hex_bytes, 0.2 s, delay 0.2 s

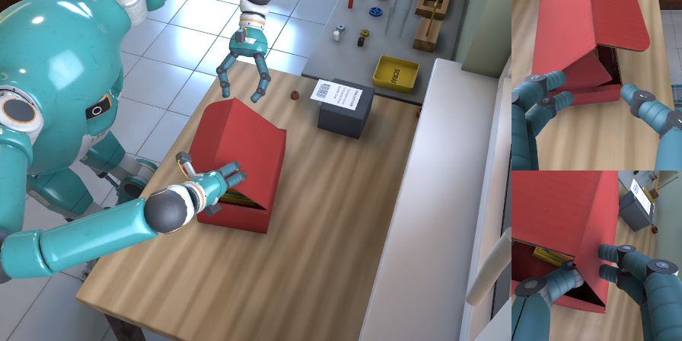R -49 859 677, 43 53 73, 73 -68 6, 1, tips 0 -10 144, 12 8 143, -12 8 144. L -35 851 914, -17 67 -72, -94 11 32, 52, tips 0 34 146, 12 -39 147, -12 -32 147. Base. Camera 1000, 0 78 63, 100 0 0

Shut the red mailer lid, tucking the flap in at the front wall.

800800800800800800FFF800800800800800800800800800A097D88887DB4E47699A380080080080080E800800800800800800800
